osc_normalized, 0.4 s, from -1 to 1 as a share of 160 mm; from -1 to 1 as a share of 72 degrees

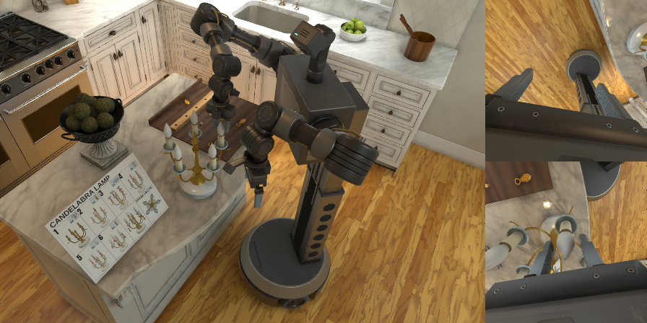R 384 -76 322, 0 -1 -100, -75 67 0, 46. L 361 361 441, 0 0 -100, 0 -100 0, 110. Base. Camera 582 1066 1341, -17 -67 -73, -98 21 4

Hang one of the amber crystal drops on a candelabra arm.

[0.017, -0.031, 0.464, 0.008, 0.010, -0.092, 0.17, 0.000, 0.000, 0.000, 0.000, 0.000, 0.000, -1.00, 0.000, 0.000, 0.000]
